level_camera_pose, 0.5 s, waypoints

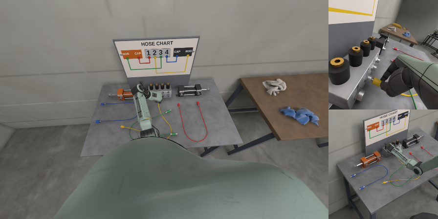R -62 777 606, 0 96 28, 100 -1 2, 0, tips 16 56 144, 20 74 152, 8 53 80, -13 49 72. Base. Head -20 57. Camera 831, 0 84 54, 100 0 0
R484694401500596528600499502000t500500500i500500500m500500500r500500500 B500500500 E500500

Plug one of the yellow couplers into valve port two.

R482694404499595530600500505000t505508497i504473490m500501499
